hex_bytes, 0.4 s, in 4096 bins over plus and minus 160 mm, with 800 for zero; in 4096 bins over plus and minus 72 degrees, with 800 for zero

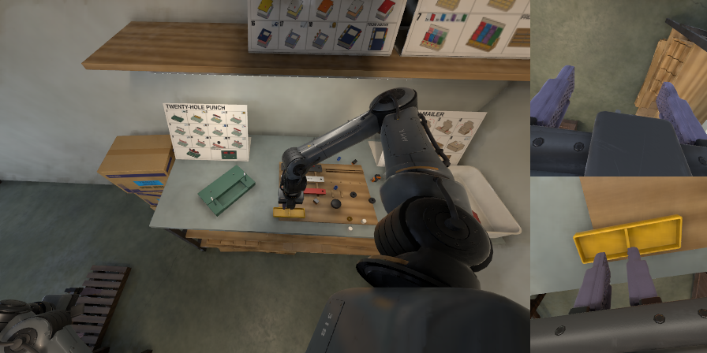R 100 723 303, 0 100 0, 100 0 -3, 22. L -537 662 -63, 0 100 0, 0 0 100, 94. Base. Camera 813, 0 85 53, 100 0 0

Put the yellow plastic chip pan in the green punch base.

7E18889AE80080080EC40800800800800800800000800800800
